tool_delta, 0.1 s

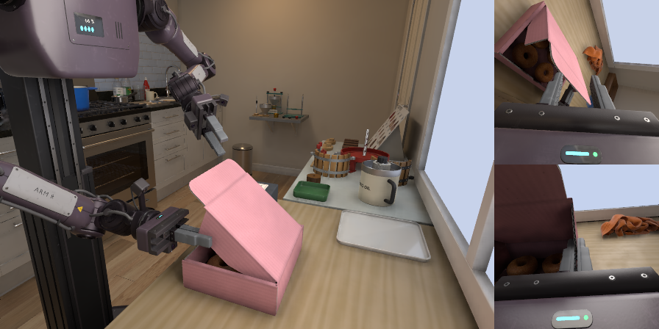R -70 305 488, 93 1 -36, -36 -1 -93, 2. L -59 165 680, 52 57 -64, 16 -80 -57, 42. Base. Camera 424, 1 30 95, 100 -2 0

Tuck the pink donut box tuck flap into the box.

R499500500500499500498 L497520515505497484500 B500500500
